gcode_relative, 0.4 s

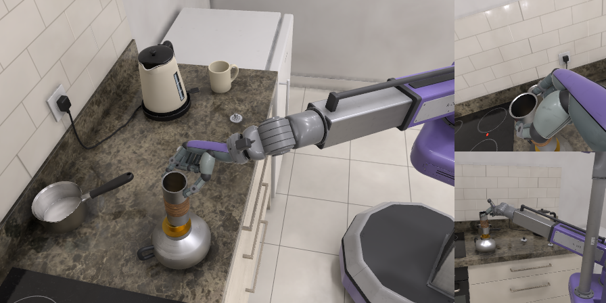R 500 784 289, 19 83 -53, 98 -11 17, 25, tips 15 15 122, 15 78 123, 7 32 70, -8 28 65, -17 31 57. Base. Camera 59 1138 946, 44 -53 -72, -81 -58 -7

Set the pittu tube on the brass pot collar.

G91 G1 X4.3 Y1.9 Z-9.0 A0.7 B-0.2 C0.0 S9.8
